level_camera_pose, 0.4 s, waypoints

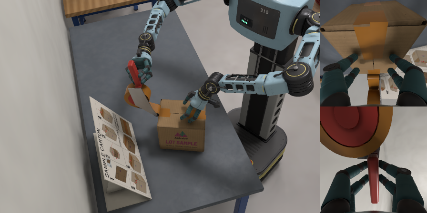R -168 1033 1001, -15 0 -99, 97 -20 -15, 15, tips 17 -16 130, 19 15 131, -19 16 130, -19 -15 130. L 29 1212 964, -49 87 9, -18 0 -98, 67, tips 18 42 131, 19 -42 131, -19 -42 131, -19 42 131. Base. Camera 2192, -6 77 63, 100 7 0
R458758500485500401597480485015t500500500i500500500m500500500r500500500 L507803491451587509482500402067t500500500i500500500m500500500r500500500 B500500500

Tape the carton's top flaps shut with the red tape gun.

R480756497486500401599506486001t501524488i502464477m502466479r502536475 L507804491452587508483500402075t500502500i500494500 B500499500
